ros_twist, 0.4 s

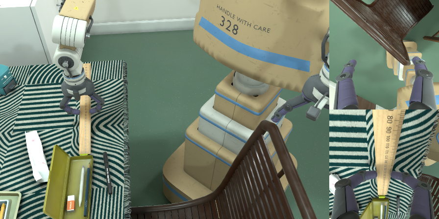R 486 -316 48, -2 -1 -100, -71 70 1, 28, tips 0 -22 129, 0 22 131. L 351 280 287, 0 0 -100, 0 -100 0, 126, tips 0 75 146, 0 -74 147. Camera 866 328 815, -52 -44 -73, -64 77 0

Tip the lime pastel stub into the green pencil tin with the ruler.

right_twist: {linear: {x: 0.025, y: 0.011, z: 0.022}, angular: {x: -0.11, y: 0.10, z: 0.00}}
right_gripper: {position: 0.013}
right_thumb: {thumb_x: 0.000, thumb_y: -0.005, thumb_z: 0.005}
right_index: {index_x: 0.000, index_y: 0.010, index_z: 0.007}
left_twist: {linear: {x: -0.002, y: 0.002, z: 0.000}, angular: {x: 0.00, y: 0.00, z: 0.00}}
left_gripper: {position: 0.126}
left_thumb: {thumb_x: 0.000, thumb_y: 0.000, thumb_z: 0.000}
left_index: {index_x: 0.000, index_y: 0.000, index_z: 0.000}
